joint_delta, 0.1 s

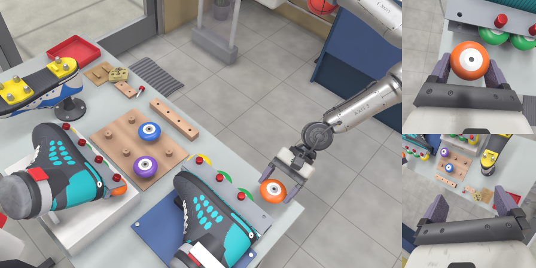R joints 68 50 -38 127 -104 88 33, 484 -192 391, 54 43 -72, 56 -82 -7, 94. L joints 67 83 -101 103 18 -21 -106, 505 514 72, 77 -1 -64, -1 -100 0, 69. Torso joints 383. Camera 988 645 865, -47 -39 -79, -69 72 6

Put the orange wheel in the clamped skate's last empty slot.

R500500500499500500499500 L509490487433546554454490
